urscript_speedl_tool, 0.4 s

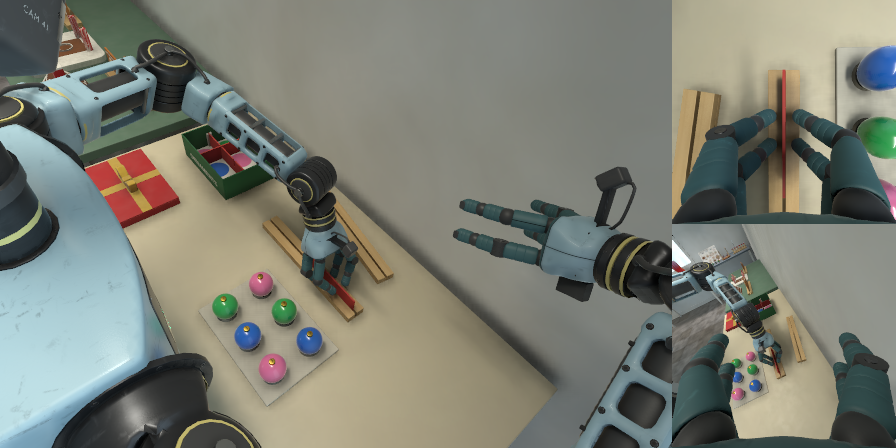R 245 388 360, -45 45 77, 89 30 35, 112, tips 19 -66 131, 19 66 131, -19 66 131, -19 -66 131. L 46 703 470, 22 93 -28, -78 0 -63, 16, tips 19 16 131, 19 -16 131, -19 -16 131, -19 16 131. Base. Camera 743, 6 75 66, 100 -7 0

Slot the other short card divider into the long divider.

speedl(in_tool([0.000, 0.000, 0.000, 0.00, 0.00, 0.00]), a=5) # right
rq_move(0) # right
set_thumb([0.000, 0.000, 0.000]) # right
set_index([0.000, 0.000, 0.000]) # right
set_middle([0.000, 0.000, 0.000]) # right
set_ring([0.000, 0.000, 0.000]) # right
speedl(in_tool([0.000, 0.000, 0.000, 0.00, 0.00, 0.00]), a=5) # left
rq_move(255) # left
set_thumb([0.000, -0.016, 0.000]) # left
set_index([0.000, 0.015, 0.000]) # left
set_middle([0.000, 0.018, 0.000]) # left
set_ring([0.000, -0.018, 0.000]) # left
set_base([0.000, 0.000, 0.000])
